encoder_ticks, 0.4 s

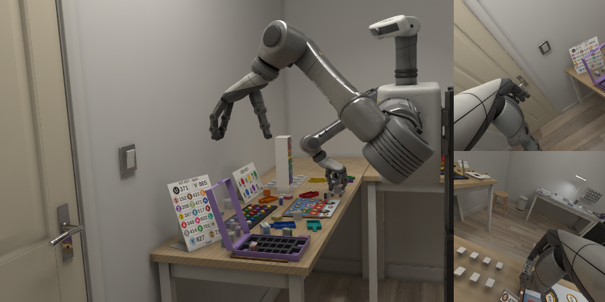R joints 36 88 -64 106 95 -97 -143, 365 -603 64, -1 -21 -98, -99 11 -1, 17, tips 15 28 134, 16 74 135, 7 48 68, -11 46 60. L joints -18 85 61 130 95 -96 32, 394 513 456, 0 0 -100, -100 0 0, 104, tips 9 10 133, 25 -112 135, 7 -113 135, -11 -113 131. Torso joints 751. Base. Camera -14 1653 609, 36 -92 -16, -93 -36 -6
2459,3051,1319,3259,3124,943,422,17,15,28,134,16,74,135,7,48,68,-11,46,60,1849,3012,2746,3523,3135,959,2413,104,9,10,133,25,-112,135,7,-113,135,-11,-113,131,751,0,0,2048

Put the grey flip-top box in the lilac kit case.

2508,3033,1367,3330,3277,911,652,2,16,39,131,18,62,132,7,48,68,-11,46,60,1849,3012,2746,3523,3134,959,2413,104,9,10,133,25,-112,135,7,-113,135,-11,-113,131,751,0,0,2048
